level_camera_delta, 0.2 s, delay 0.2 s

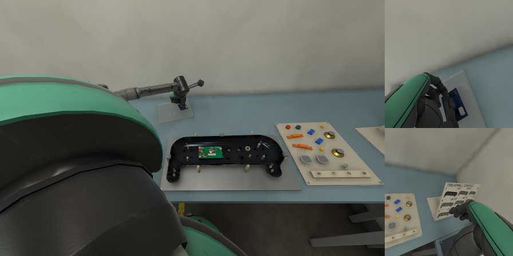R 517 128 133, 0 100 0, 73 0 69, 96, tips 15 -12 123, 21 106 124, 4 106 125, -13 107 122, -28 104 102. L -97 511 634, 0 100 -1, 40 0 -92, 8, tips 18 -30 107, 19 -62 109, 6 -44 66, -9 -40 59, -21 -40 54. Base. Head 47 44. Camera 521, -5 74 67, 100 7 0

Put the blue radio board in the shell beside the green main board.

R500500500 L512431493500510500492t501493497i501509495m500500497r499499498l500498497 B500500500
